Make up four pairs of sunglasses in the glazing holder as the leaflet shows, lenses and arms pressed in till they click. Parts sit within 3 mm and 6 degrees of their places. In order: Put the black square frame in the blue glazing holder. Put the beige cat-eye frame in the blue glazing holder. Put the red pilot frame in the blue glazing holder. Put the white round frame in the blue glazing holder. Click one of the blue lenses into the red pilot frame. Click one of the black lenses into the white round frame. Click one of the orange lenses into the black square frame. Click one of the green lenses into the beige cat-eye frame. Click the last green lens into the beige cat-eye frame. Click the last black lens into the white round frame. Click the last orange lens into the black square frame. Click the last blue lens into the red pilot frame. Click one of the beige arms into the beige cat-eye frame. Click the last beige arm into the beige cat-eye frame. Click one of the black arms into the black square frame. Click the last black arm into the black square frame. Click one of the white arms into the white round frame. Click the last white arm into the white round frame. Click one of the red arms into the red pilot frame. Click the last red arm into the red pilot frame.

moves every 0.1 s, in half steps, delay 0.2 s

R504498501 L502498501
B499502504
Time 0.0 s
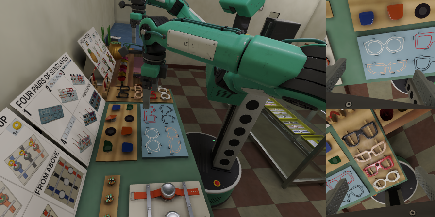C535 R472557490500600499518501598110e520517569 L496578378499600500518500598110e571525322

B496507515
R503498499 L504498499 B492514530
B489521544
B486527556
B483531565
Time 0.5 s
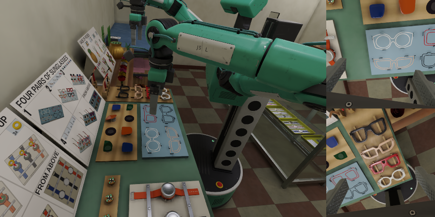C535 R472558477500600499512501599110e517517561 L504578367500600499511501599110e579525317

B481533570
B480533572
B481532571
B483530566
B485527557
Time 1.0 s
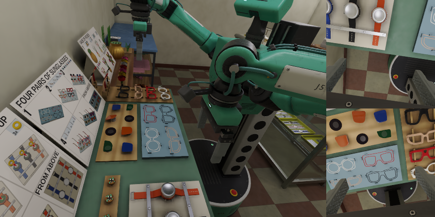C535 R483557425501600500487500599110e505517519 L541578326499600500486500599110e624525298

B488522546
B492515533
B496508517
hold
hold
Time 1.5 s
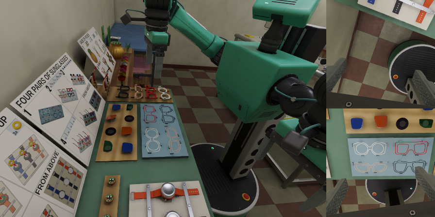C535 R498557391500600500470500595110e503517485 L572578304499600500469500595110e663524291

hold
hold
hold
hold
hold
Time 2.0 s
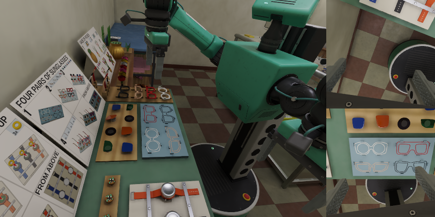C535 R498557391501600500470500595110e503517483 L572578304500600500469500595110e665525290

R491514524500500500460
R479530546500502500460
R465548572500504500460
R456560591500506500471
R452566597500506500500e486538591
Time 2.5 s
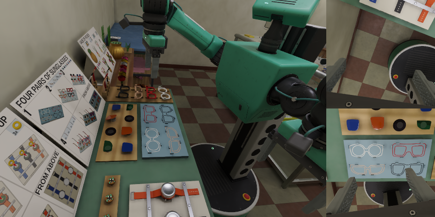C535 R495562397500600500471500596069e502519488 L572578304499600500469500595110e665525290

R452566597500508500500e493538589
R452566597500508500500e496542586
R454568598500508500500e500544583
R454568598500508500500e505544580
R453566600500508500500e510542578
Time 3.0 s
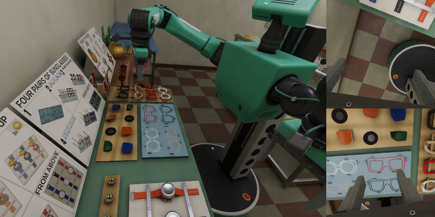C535 R481580423500600500478500597051e499529512 L572578304499600500469500595110e665525290

R451566599500508500500
R452566597502510501500
R452568597502510501500
R452568597500508500500
R452566596500508500500e523534555
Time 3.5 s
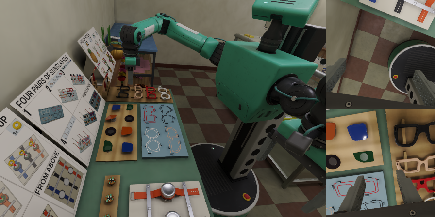C535 R466601452500600500487500599051e503544537 L572578304499600500469500595110e665525290

R454564592499508502500
R464560576501506503500
R475554557502504501500
R487544529
R497536509
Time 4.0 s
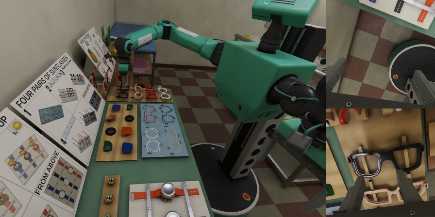C535 R456617472500600500492500600051e508551548 L572578304499600500469500595110e665525290

R501520503
R500506500
hold
hold
hold
hold
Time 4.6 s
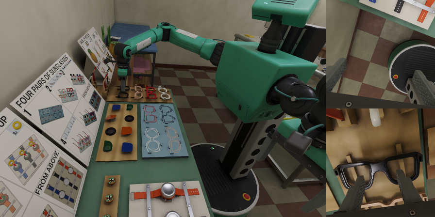C535 R454624474500600500493500600051e508555549 L572578304500600500469500595110e665525290

R504496501
hold
R502496501
hold
R502498501
hold
R498506499
R492516499
R492524499
